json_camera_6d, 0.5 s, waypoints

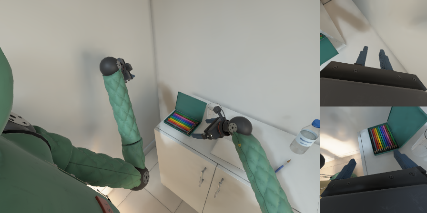R 204 108 835, -50 12 85, 70 -53 49, 110. L -160 -184 916, 24 -8 97, -45 -89 3, 34. Camera 764, -6 -75 -66
{"right": {"position": [0.204, 0.108, 0.835], "rotation": [-0.509, -0.842, -0.180, 0.698, -0.526, 0.487], "gripper": 0.110}, "left": {"position": [-0.160, -0.184, 0.916], "rotation": [-0.860, 0.442, 0.255, -0.448, -0.893, 0.035], "gripper": 0.034}}

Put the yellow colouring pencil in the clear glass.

{"right": {"position": [0.168, 0.136, 0.884], "rotation": [-0.570, -0.810, -0.135, 0.638, -0.540, 0.549], "gripper": 0.110}, "left": {"position": [-0.080, -0.125, 0.971], "rotation": [-0.765, 0.339, 0.548, -0.215, -0.936, 0.279], "gripper": 0.034}}
